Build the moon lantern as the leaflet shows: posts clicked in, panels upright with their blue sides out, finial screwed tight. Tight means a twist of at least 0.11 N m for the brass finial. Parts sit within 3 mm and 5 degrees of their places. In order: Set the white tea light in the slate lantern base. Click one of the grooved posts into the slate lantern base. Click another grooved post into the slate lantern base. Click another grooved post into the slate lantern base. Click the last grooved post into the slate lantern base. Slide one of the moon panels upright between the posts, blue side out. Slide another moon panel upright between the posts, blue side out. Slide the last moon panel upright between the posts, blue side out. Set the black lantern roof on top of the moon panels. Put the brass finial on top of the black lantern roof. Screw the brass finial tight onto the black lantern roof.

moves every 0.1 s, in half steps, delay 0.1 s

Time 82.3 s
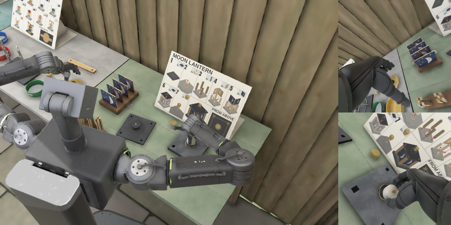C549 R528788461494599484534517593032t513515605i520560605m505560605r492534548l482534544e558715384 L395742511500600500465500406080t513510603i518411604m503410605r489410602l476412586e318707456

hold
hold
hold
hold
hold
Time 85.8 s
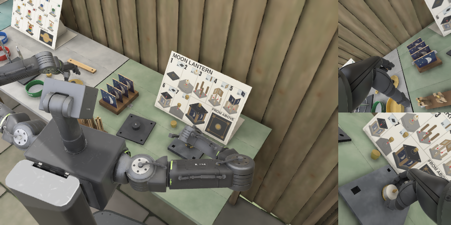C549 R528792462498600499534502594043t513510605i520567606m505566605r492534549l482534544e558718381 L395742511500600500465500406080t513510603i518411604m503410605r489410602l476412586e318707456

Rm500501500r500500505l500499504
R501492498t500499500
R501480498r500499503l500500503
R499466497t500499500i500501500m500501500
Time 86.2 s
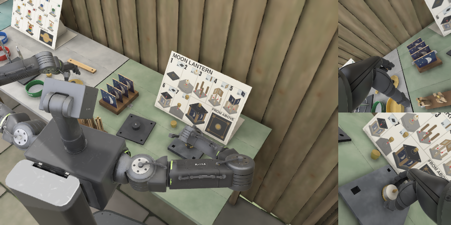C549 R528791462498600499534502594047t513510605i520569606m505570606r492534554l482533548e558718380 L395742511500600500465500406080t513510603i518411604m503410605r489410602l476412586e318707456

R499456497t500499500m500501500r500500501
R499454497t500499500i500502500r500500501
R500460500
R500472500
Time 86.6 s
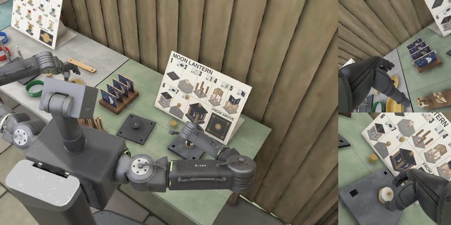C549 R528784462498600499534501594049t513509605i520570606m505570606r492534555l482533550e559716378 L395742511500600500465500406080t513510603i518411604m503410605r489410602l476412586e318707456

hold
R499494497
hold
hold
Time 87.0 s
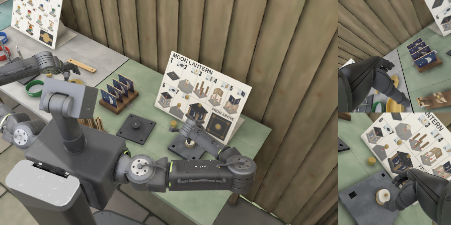C549 R528782462498600499534502594049t513508605i520571606m505570606r492534555l482533550e558716377 L395742511500600500465500406080t513510603i518411604m503410605r489410602l476412586e318707456

Rt500499500i499501500m500500499
Rt500495500i498505500m499491496
Rt500489500i496512500m499474483
Rt500484499i495515499m500469469
Rt500486499i494512498m501478466
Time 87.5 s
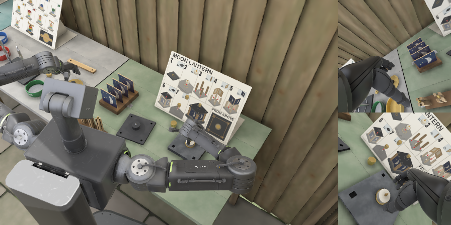C549 R528782462498600499534502594053t513498605i517583606m504545588r492534555l482533550e559716377 L395742511500600500465500406080t513510603i518411604m503410605r489410602l476412586e318707456

Ri496506498
Rm500497490
Rm500499495
Rt500499500m500500496
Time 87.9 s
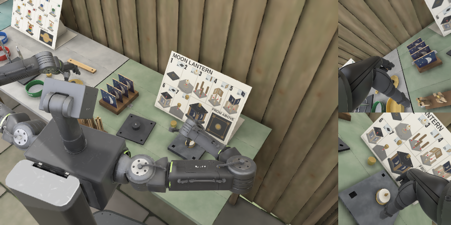C549 R528782462498600499534502594059t513490603i513587604m505536565r492534555l482533550e559716377 L395742511500600500465500406080t513510603i518411604m503410605r489410602l476412586e318707456

hold
hold
R482496502500496500500t500504501i500495501 L494498513
R461492508500490500500t500510501i500490501 L486498529
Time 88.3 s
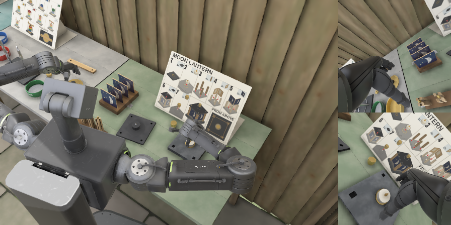C549 R527782462498600499534502594058t513490603i513585605m505537562r492534555l482533550e559716378 L394742511500600500465500406080t513510603i518411604m503410605r489410602l476412586e318707456

R431486517500480500500t500513501i500488500e497484552 L474498550
R408480522501472498500e497482566 L467500565
R388476525503468499500t500506499i500492499e490476585 L465498573
R377474528502464501500t500505499i500489500e481476599 L466498571
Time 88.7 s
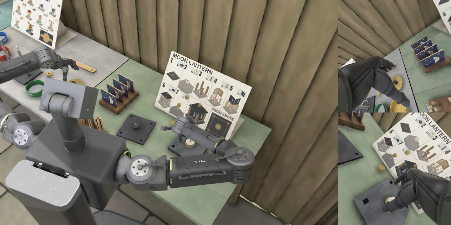C549 R513779465499600499520501598038t513503605i513572605m505537562r492534555l482533550e558713388 L390742521500600499465500406080t513510603i518411604m503410605r489410602l476412586e319706457

R371474530500462500500t500510499i500489500 L473498556
R368472529500460500500t500511500i500495500 L480498542
R368474529500460500500t500510500i500497500 L489498521
R368472529501462503500t500501500i500495499e448474609
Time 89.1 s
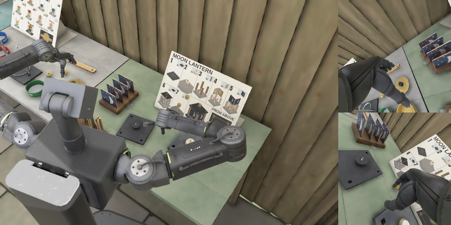C549 R491774471500600499497501600023t513514605i513563605m505537562r492534555l482533550e553709407 L386742530500600499465500406080t513510603i518411604m503410605r489410602l476412586e320705459

R368472529501462503500t500499500i500498500e441472607 L498498499
R368472529501462503500t500499500e431474603 Le501506503
R367472531502460501500t500505500i500497500r500500499e427480598
R369474532502460501500t500502500i500501500r500499500e420482591
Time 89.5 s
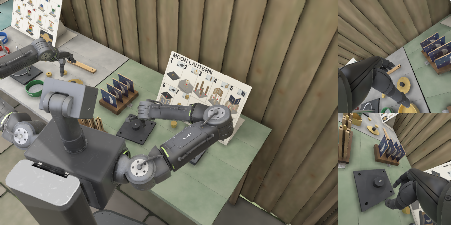C549 R468770477500600499475501597021t513514605i513560605m505537562r492534555l482533550e542705425 L386742530500600500465500406080t513510603i518411604m503410605r489410602l476412586e320706459

R369472532502460501500t500503500i500498500r499500500e415478583
R370472530501462503500i500502500r500500501
R370472530501462503500
R370472530501462503500
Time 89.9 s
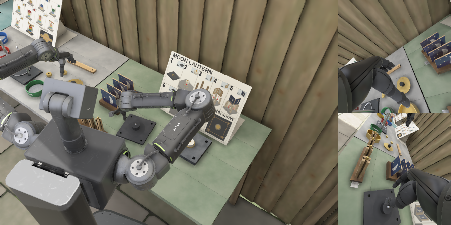C549 R443765483500600499451501587019t513517605i513561605m505537562r492534556l482533550e526701439 L386742530500600500465500406080t513510603i518411604m503410605r489410602l476412586e320706459

R370472530502460501500e400488557
R369472532501460503500e396492551
R369470532501462503500
R371472532503462503500
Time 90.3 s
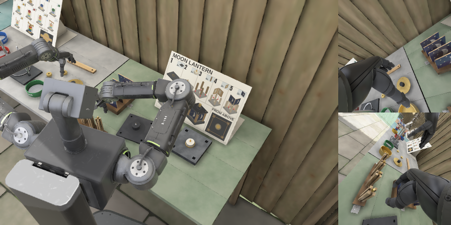C549 R423761488501600499434501575019t513517605i513561605m505537562r492534556l482533550e509700449 L386742530500600500465500406080t513510603i518411604m503410605r489410602l476412586e320706459

R376478530503464503500e401544538
R387488527503466503500e411574533
R420510519501476503500e430586525
R452528511502484501500e455580514
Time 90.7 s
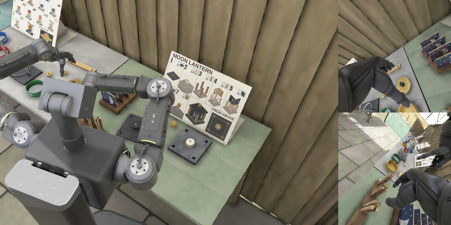C549 R403759493500600499420501560019t513517605i513561605m505537562r492534556l482533550e493709455 L386742530500600500465500406080t513510603i518411604m503410605r489410602l476412586e320706459

R481528506e481558506
Re493528502
hold
hold
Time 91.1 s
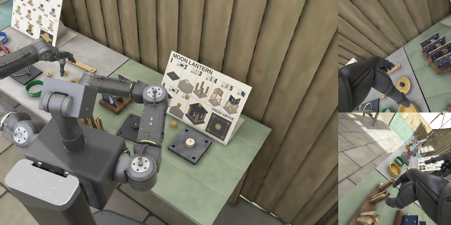C549 R400763494500600500418500558019t513517605i513561605m505537562r492534556l482533550e490715455 L386742530500600500465500406080t513510603i518411604m503410605r489410602l476412586e320706459

hold
hold
R501498496
R501498496
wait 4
R503498497
hold
hold
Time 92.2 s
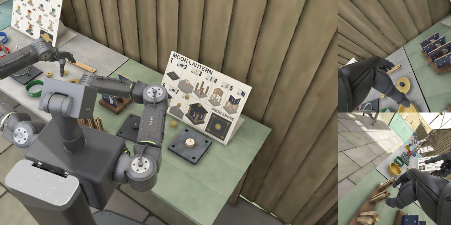C549 R400763494500600500418500558019t513517605i513561605m505537562r492534556l482533550e491715455 L386742530500600500465500406080t513510603i518411604m503410605r489410602l476412586e320706459

hold
R501510498
R501522498
R503536499e500538500 Le501500503
R503540499499500502500e501554498
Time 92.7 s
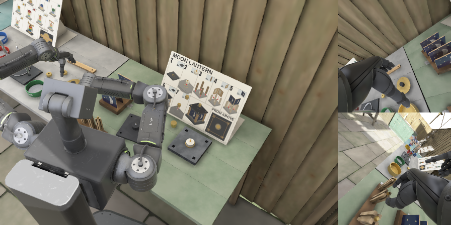C549 R400765494500600500419500558019t513517605i513561605m505537562r492534556l482533550e491718455 L386742530500600500465500406080t513510603i518411604m503410605r489410602l476412586e320706459

R503538497
R501530496
hold
hold
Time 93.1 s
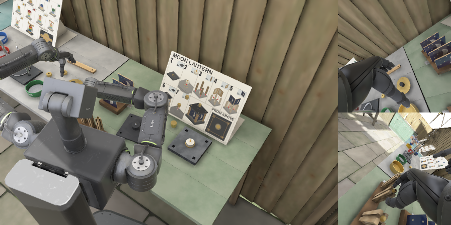C549 R401771494499600500419500558019t513517605i513561605m505537562r492534556l482533550e491724455 L386742530500600500465500406080t513510603i518411604m503410605r489410602l476412586e320706459

hold
Rt500503500i500498500
Rt500505500i500496500
Rt500505500i500496500
Rt500505500i500496500
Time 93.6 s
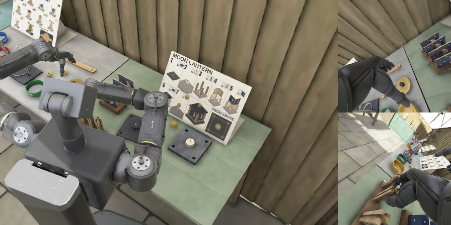C549 R401772494499600500419500558013t513521605i513558605m505537562r492534556l482533550e491724455 L386742530500600500465500406080t513510603i518411604m503410605r489410602l476412586e320706459

Rt500505500i500496500
Ri500496500
Rt500504500i500496500
Rt500501500i500499500
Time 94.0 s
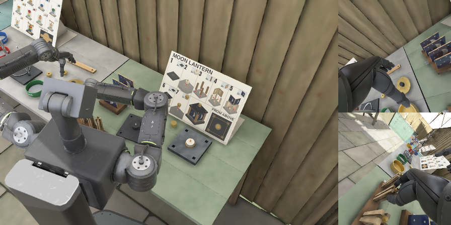C549 R401772494499600500419500558008t513525605i513555606m505537562r492534556l482533550e491724455 L386742530500600500465500406080t513510603i518411604m503410605r489410602l476412586e320706459

Rt500505498i500495498m500500499r500500499
Rt500509497i501492497m500500497r500500497l501500498
hold
Ri501492498m500500497
R501496498t501509497m500500497r500500498l500500498
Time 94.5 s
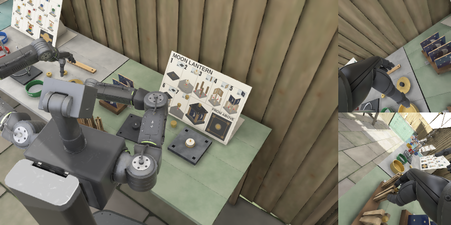C549 R401772494499600500419500558006t513526604i513554605m505537560r492534553l483533548e491724455 L386742530500600500465500406080t513510603i518411604m503410605r489410602l476412586e320706459

R503480499t501509498r500500498
R509462499m500500497r500500498l500500498
R533446507501500498500t501508498r500500498l500501498
R563436515501500496500
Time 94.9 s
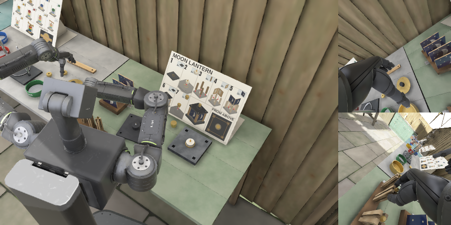C549 R402767494500600500419500558006t513527604i513554605m505537556r492533551l482533545e492722455 L386742530500600500465500406080t513510603i518411604m503410605r489410602l476412586e320706459

R589430524502500494500m500500498r500500498l500501498
R603426526502500494500t501510497i502490497m500500498r500500498
R612428525500500494500t501511497i502488497r500501498
R617432523500498494500t501513496i502487496m500501498l500501499e577464473
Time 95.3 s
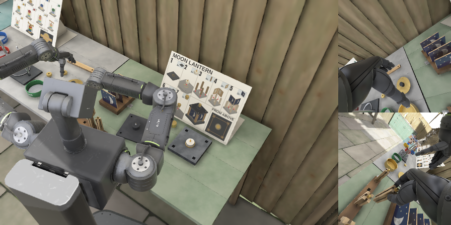C549 R416756498502600501419501558006t513527604i513554605m505537554r492533549l482534544e504716453 L386742530500600500465500406080t513510603i518411604m503410605r489410602l476412586e320706459

R624444515501498492500t501514495i502486495
R631456506501500492500r500501499
R635472495501500492500
R637488487501500492500
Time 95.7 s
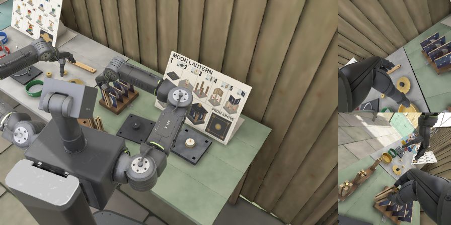C549 R440747501507600502419504558006t513527604i513553605m505538552r492535547l482535543e518712446 L386742530500600500465500406080t513510603i518411604m503410605r489410602l476412586e320706459

R637504477501500492500
R635514470501500492500i502487496r499501499e588506435
R630524464501500492500
R629530461499500489500
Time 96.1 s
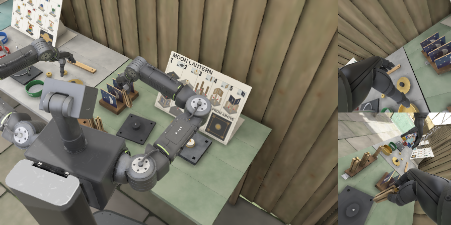C549 R460748498510599503419507558006t513527604i513553605m505538552r492536547l482535543e534713435 L386742530500600500465500406080t513510603i518411604m503410605r489410602l476412586e320706459

R628534459499500491500
R630536460499500491500
R630536460501500492500
R629536457501500492500
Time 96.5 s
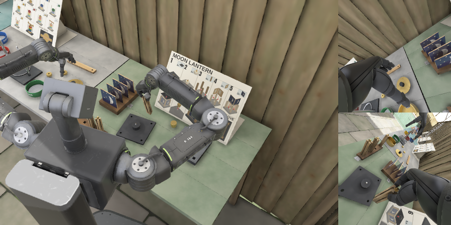C549 R482754491515599503419511558006t513527604i513554605m505538552r491536547l482535543e546717421 L386742530500600500465500406080t513510603i518411604m503410605r489410602l476412586e320706459

R629536457501500492500e549510411
R626536458499500491500
R621534461501500492500
R609532465501500492500
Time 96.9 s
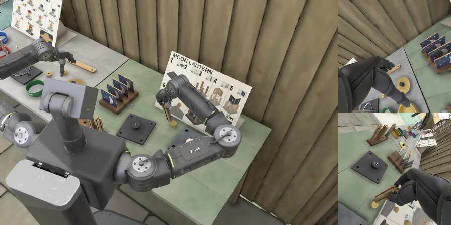C549 R504760484520598504420514558006t513527604i513554605m505538552r491536547l482535543e554719406 L386742530500600500465500406080t513510603i518411604m503410605r489410602l476412586e320707459

R583534473t502511497i502488497
R555534481499500496500t502513496i502487496
R527526488t502508498i501491498
Rt501505498i500494498m500500501
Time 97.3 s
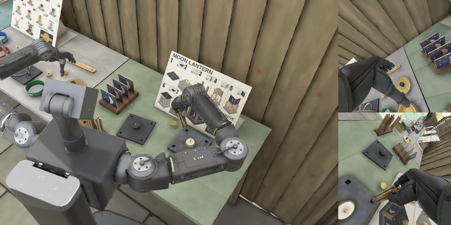C549 R518766480522597504420516558006t513527604i513554605m505538552r491536547l482535543e556721398 L386742530500600500465500406080t513510603i518411604m503410605r489410602l476412586e320707459

Rr500500501
Rm500500502l500499501
R501498498t500507499
hold
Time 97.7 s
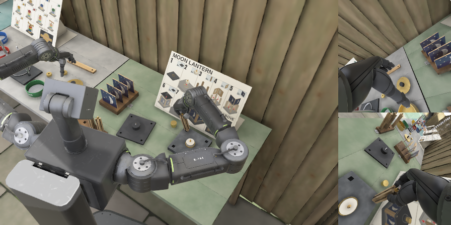C549 R519767480523597504420516558007t513526604i513554605m505538554r491536548l481534544e556722398 L386742530500600500465500406080t513510603i518411604m503410605r489410602l476412586e320707459

hold
hold
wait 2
R499502497501498498500
R497506497501496496500
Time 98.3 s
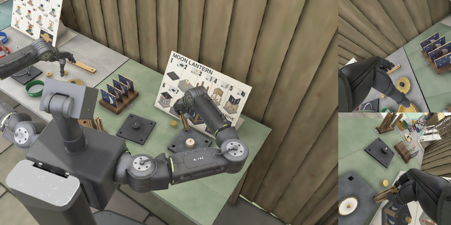C549 R519767480523597504420516558007t513526605i513554605m505538554r491536548l481534544e556722398 L386742530500600500465500406080t513510603i518411604m503410605r489410602l476412586e320707459

R497508497
R497506497
R495504496
R492502497
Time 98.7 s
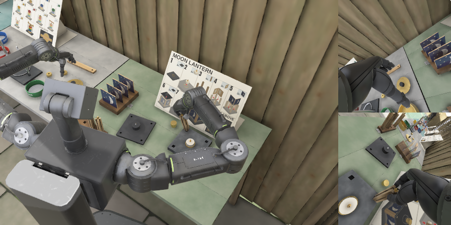C549 R518768480525597505419518557007t513526605i513554605m505538554r491536548l481534544e556722398 L386742530500600500465500406080t513510603i518411604m503410605r489410602l476412586e320707459

R492502497501500503500
R497502497501500504500
R511502499497500514500
R525500502495500526500
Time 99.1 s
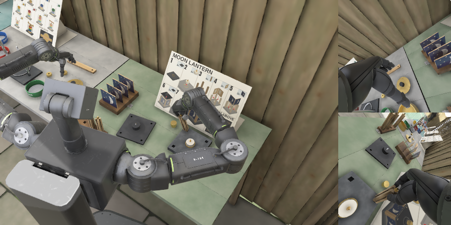C549 R517769480522597505419515557007t513526605i513554605m505538554r491536548l481534544e556722398 L386742530500600500465500406080t513510603i518411604m503410605r489410602l476412586e320707459

R537502504495500532500
R539502505495500532500
R530506504496500524500t500508497i501492498
R521508501497500516500t500509497i501491498
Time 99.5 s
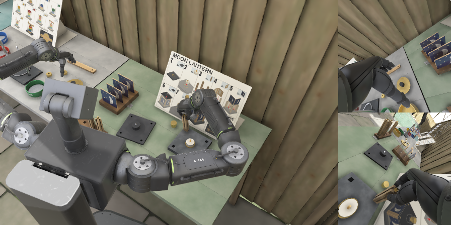C549 R522769481506600502417503556007t513526605i513554605m505538554r491536548l481534544e556725396 L386742530500600500465500406080t513510603i518411604m503410605r489410602l476412586e320707459

R511506499t501511497i502489497m500500499l501501499
Rt500505499i501494499
Rl501500500
Rt500506498m500500501
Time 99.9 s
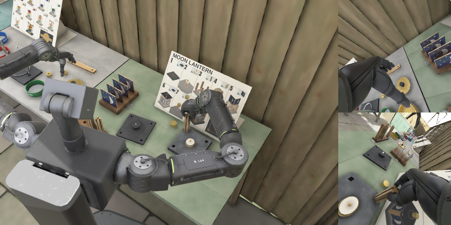C549 R524770481501600501417500556007t513526604i513554605m506538553r491536548l482535543e556726396 L386742530500600500465500406080t513510603i518411604m503410605r489410602l476412586e320707459

Ri501494498r500500501
hold
hold
hold
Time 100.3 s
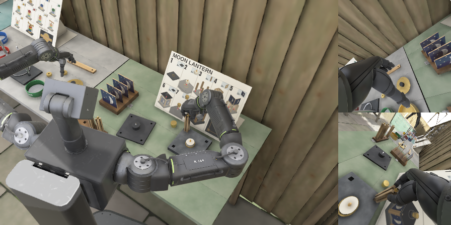C549 R524770481501600501417500556007t512526604i513554605m506538554r491536549l482534544e556726396 L386742530500600500465500406080t513510603i518411604m503410605r489410602l476412586e320707459

R501498498500504500500t501508498i501492498l500500501
R501500498500506500500t502513496i502487496
R501502498500506500500t502516495i502485495r500500499l500501500
R501504498i502485495m500500499
R501506498l500500499
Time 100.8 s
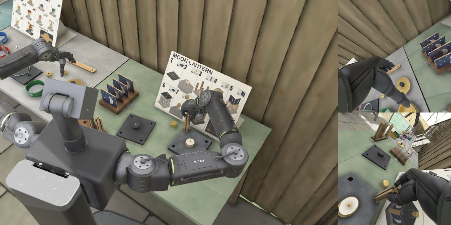C549 R524771481501600501419500559006t513527604i513553605m506538554r491536548l482535544e556726396 L386742530500600500465500406080t513510603i518411604m503410605r489410602l476412586e320707459

R501510498t502517494i503483494l500500499
R501514498t502521492i503480492m500500499r500501499
R501518498t503524490i504477490
R501520498t503527488i505474488
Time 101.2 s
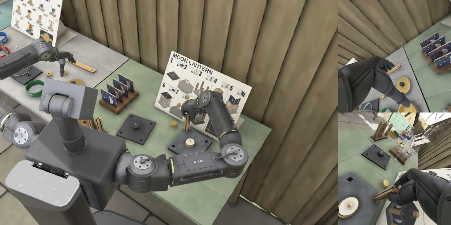C549 R524771481501600501419500559005t513528604i513553605m506538553r491536547l482535543e556726396 L386742530500600500465500406080t513510603i518411604m503410605r489410602l476412586e320707459

R501522498t504530485i506471485
Rt504532483i506469483
hold
hold
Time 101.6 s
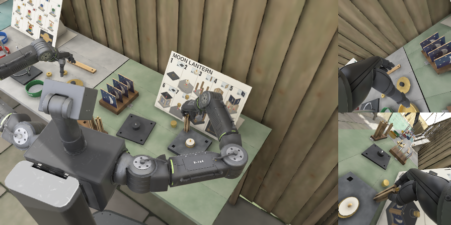C549 R524772481501600502419499559003t513529603i513552604m506538553r491537547l482535543e556726396 L386742530500600500465500406080t513510603i518411604m503410605r489410602l476412586e320707459

R501510498e499496502
R501502498
R501498498
R498494499
R498494499
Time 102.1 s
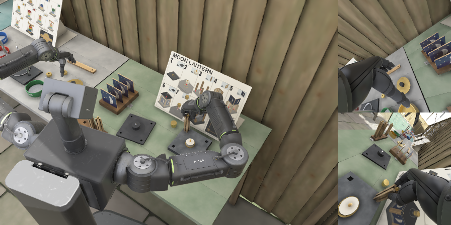C549 R525771481501600501419500559003t513529603i513552604m506538553r491537547l482535543e556725396 L386742530500600500465500406080t513510603i518411604m503410605r489410602l476412586e320706459

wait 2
R498498499
Rt503524489i504476489
R498500499t501509497i501491497
Rt500499500i500501500
Rt500499500i500501500
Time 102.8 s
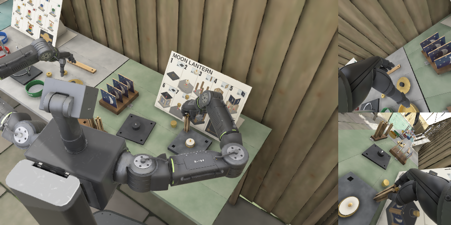C549 R524771481501600501419500559004t513528604i513552605m506538553r491537547l482535543e556725396 L386742530500600500465500406080t513510603i518411604m503410605r489410602l476412586e320706459

Rt500500499i500502500
Rt500500499i500501500
Rt500496500i500504500m500500501r500499501l500500501
Rt500494500i500506500m500499505r500500503l500500502
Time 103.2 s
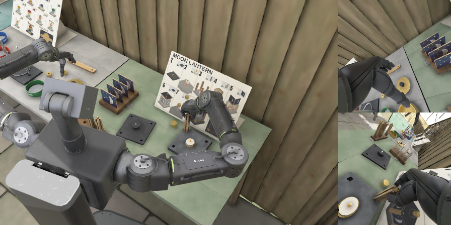C549 R524771481501600501419500559011t513524604i513557605m506538553r492536548l481535543e556725396 L386742530500600500465500406080t513510603i518411604m503410605r489410602l476412586e320706459

Rt500493501m500498506r500499504l500499503
Rt500497501i500501501m500499506r500497504l501498505
R501496496t500497501i500501501m500500505r500498504
R501480496r500499504l500500502
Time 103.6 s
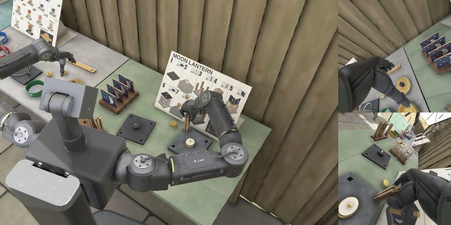C549 R524771481501600501419500559017t513519605i513560606m506536560r492534552l482533548e556725396 L386742530500600500465500406080t513510603i518411604m503410605r489410602l476412586e320706459

R497460497l500500501
R482442498l500500501
R461440497m500500501r500500501
R427468496
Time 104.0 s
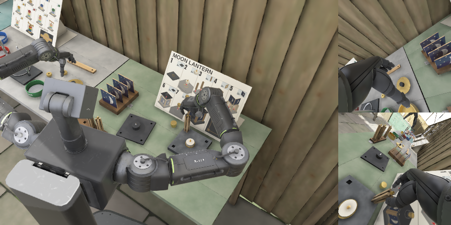C549 R522763481501600501419500559018t513517605i513561606m506536562r492534555l482533549e556723396 L386742530500600500465500406080t513510603i518411604m503410605r489410602l476412586e320706459

R398504495e492500529
R377532494e490504537
R369542494
R365544492
